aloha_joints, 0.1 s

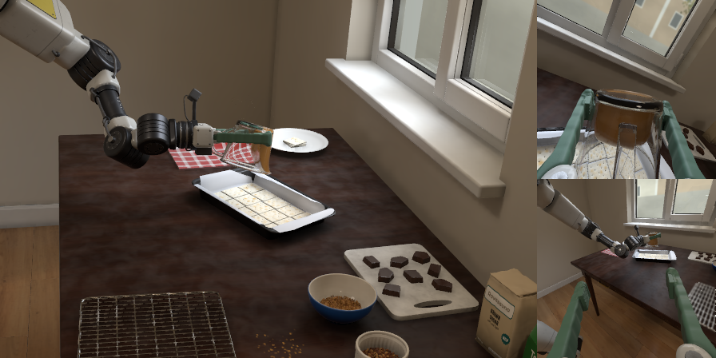R joints 48 52 -28 130 -43 16 -131, 422 -83 292, 7 98 -17, 99 -5 11, 124. L joints 56 49 -61 88 73 -47 51, 677 621 184, 74 67 -3, 65 -71 26, 105. Torso joints 424. Camera 1495 -806 794, -44 80 -40, 86 51 6
[0.971, 0.863, -1.058, 1.538, 1.278, -0.821, 0.895, 0.85, 0.844, 0.915, -0.484, 2.272, -0.748, 0.282, -2.285, 1.00, 0.424]

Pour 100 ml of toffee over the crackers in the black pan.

[0.993, 0.878, -1.100, 1.540, 1.285, -0.837, 0.768, 0.77, 0.840, 0.916, -0.484, 2.271, -0.746, 0.283, -2.288, 1.00, 0.424]
